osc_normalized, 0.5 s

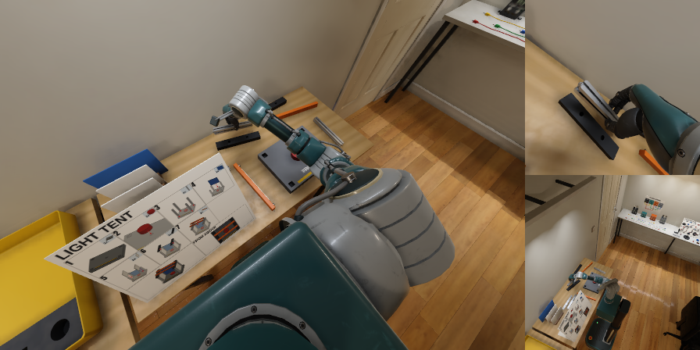R 586 -240 96, 1 -6 -100, 100 0 1, 15, tips 15 36 124, 24 66 125, 6 67 124, -10 43 56, -22 42 51. Base. Head -35 63. Camera 104 -41 661, 36 -26 -90, -58 -81 0

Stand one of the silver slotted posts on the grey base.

[-0.297, -0.096, 0.152, 0.554, 0.015, -0.009, 0.99, 0.000, 0.000, 0.000, 0.000, 0.000, 0.000, 0.000, 0.000, 0.000, 0.000, 0.000, 0.000, 0.000, 0.000, 0.000, 0.000, 0.000, 0.000, 0.000, 0.000]
